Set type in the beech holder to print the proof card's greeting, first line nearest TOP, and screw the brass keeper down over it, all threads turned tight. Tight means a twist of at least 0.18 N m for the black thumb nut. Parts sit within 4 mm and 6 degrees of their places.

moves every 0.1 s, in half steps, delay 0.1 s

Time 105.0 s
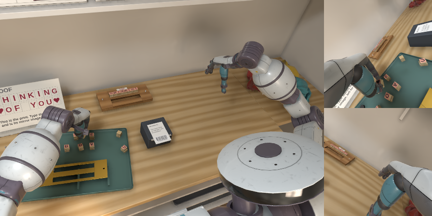C547 R594696487500600500461500592119t521486652i530630654m506630655e698705441 L448735429497600505482504402004t521461653i524427655m509445579e421677289

L583500613507472501500e512466628
L584500615506472499500e520470635
L584502615506472499500e528478638
L582502616509472500500e537482638
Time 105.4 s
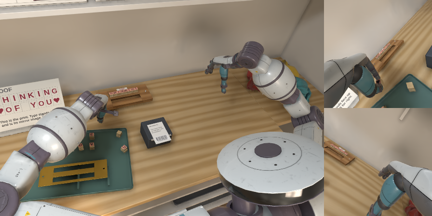C547 R594696487500600500461500592119t521486652i530630654m506630655e698705441 L465735452497600507502507400004t521461653i524427655m509445579e423670316

L581502614507472501500e548486642
Re500504500 L582500616507472501500e556488640
L584500615507472501500e566490637
Re502500499 L584500615507472501500e575494634
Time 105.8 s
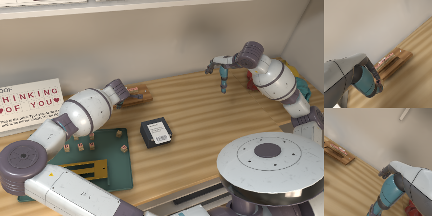C547 R594696487500600500461500592119t521486652i530630654m506630655e698706441 L482735476496599510521511403004t521461653i524427655m509445579e432667345

L578502609506472499500e577502625
L572502600506474499500e582502611
L556508577507480501500e566508583
L538514555505486502500e549510558
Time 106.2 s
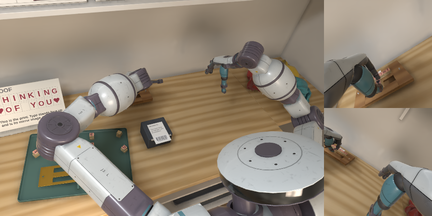C547 R594696487500600500461500592119t521486652i530630654m506630655e698705441 L498735499495599513540513409004t521460653i524427655m509445579e448666371

L519518529
L506520513
L499514503
hold
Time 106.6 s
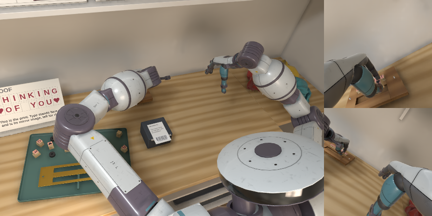C547 R594696487500600500461500592119t521486652i530630654m506630655e698706441 L503738506494599514545515412004t521460653i524427655m509445579e455668379

hold
hold
hold
hold
